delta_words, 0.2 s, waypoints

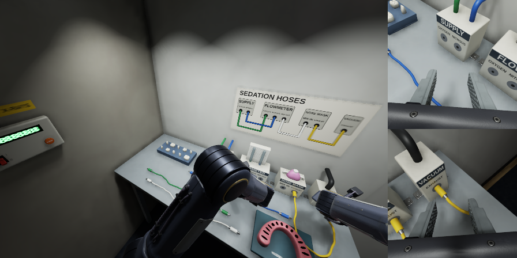R 589 579 285, 67 69 29, 40 0 -92, 45. L 215 577 457, -13 56 82, 99 0 16, 45. Base. Camera 717, 0 53 85, 100 0 0

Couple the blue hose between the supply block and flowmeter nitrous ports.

R left 18 tipnear 1 cw 10 tipleft 2 L left 49 up 1 away 24 ccw 10
